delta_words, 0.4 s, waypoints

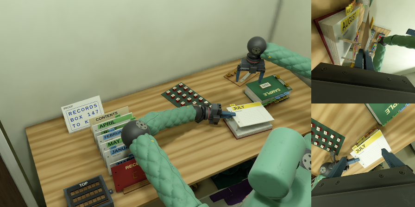R 468 1130 1330, 0 100 0, 100 0 -9, 102. L 399 1294 1236, 100 9 -1, 9 -99 4, 5. Base. Camera 1388, 0 70 72, 100 1 0

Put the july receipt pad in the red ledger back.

R right 0 L right 1 down 18 away 1 tipaway 0 close 5 B500500500
